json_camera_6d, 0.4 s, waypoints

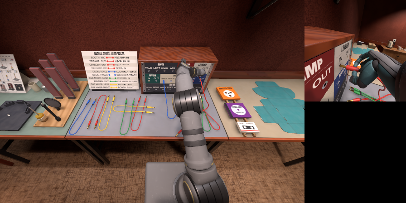R 311 -179 808, 23 6 97, 97 -5 -23, 1, tips 11 28 90, 17 47 90, 5 38 52. Base. Head 0 49. Camera 711, 0 -66 -75
{"arm": {"position": [0.311, -0.179, 0.808], "rotation": [-0.034, -0.997, 0.068, 0.972, -0.049, -0.232], "gripper": 0.001, "thumb": [0.011, 0.028, 0.090], "index": [0.017, 0.047, 0.090], "middle": [0.005, 0.038, 0.052]}, "base": [0.000, 0.000, 0.000], "head": [-0.001, 0.851]}

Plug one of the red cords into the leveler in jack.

{"arm": {"position": [0.309, -0.199, 0.825], "rotation": [-0.037, -0.997, 0.067, 0.972, -0.051, -0.228], "gripper": 0.000, "thumb": [0.016, 0.047, 0.079], "index": [0.019, 0.030, 0.078], "middle": [0.005, 0.038, 0.052]}, "base": [0.000, 0.000, 0.000], "head": [-0.001, 0.851]}
